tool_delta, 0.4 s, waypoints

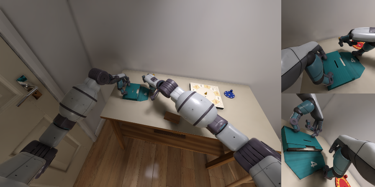R 52 614 619, -11 89 44, -51 -43 74, 37, tips 22 19 143, 22 98 145, 8 55 93. L -94 607 582, 42 90 -9, -19 -1 -98, 38, tips 22 -18 143, 22 -98 145, 8 -54 93. Base. Head 11 49. Camera 640, 0 75 66, 100 0 0

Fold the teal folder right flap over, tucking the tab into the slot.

R502512487500500500501t502499500i500500500m500500500 L496500508499500500503t497502500i498497501m500500500 B500500500
